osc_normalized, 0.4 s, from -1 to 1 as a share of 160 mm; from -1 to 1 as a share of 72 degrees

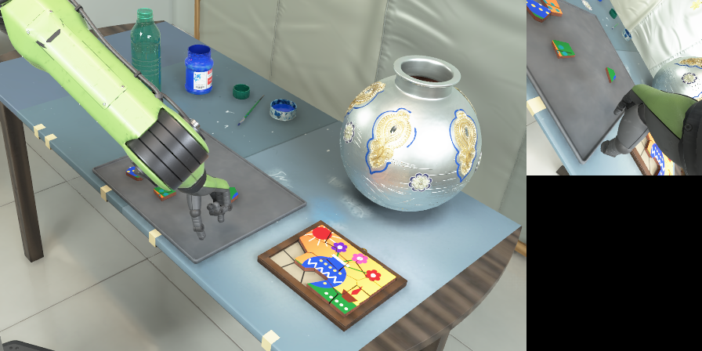R 250 -439 59, -15 -24 -96, 97 -24 -9, 38, tips 15 10 124, 15 83 125, 6 43 74, -10 40 66. Base. Camera -746 -744 932, 80 16 -58, 25 -96 8

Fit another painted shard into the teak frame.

[-0.024, 0.246, -0.049, 0.088, -0.035, 0.194, 0.21, 0.000, 0.000, 0.000, 0.000, 0.000, 0.000, 0.000, 0.000, 0.000, 0.000, 0.000, 0.000, 0.000, 0.000, 0.000]
